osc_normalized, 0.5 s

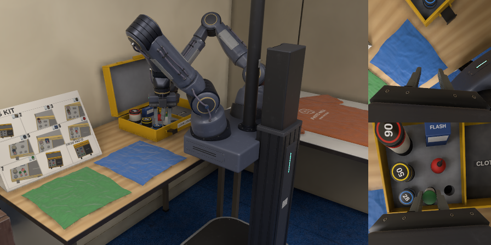R 442 -5 81, 23 0 -97, 2 -100 0, 32. L 278 191 161, 0 0 -100, -69 -72 0, 43. Base. Camera -753 1290 778, 59 -71 -38, -77 -64 0

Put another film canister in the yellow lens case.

[0.001, -0.007, -0.037, 0.000, 0.000, 0.000, 0.47, 0.000, -0.004, 0.001, 0.000, 0.000, 0.000, 0.22, 0.000, 0.000, 0.000]
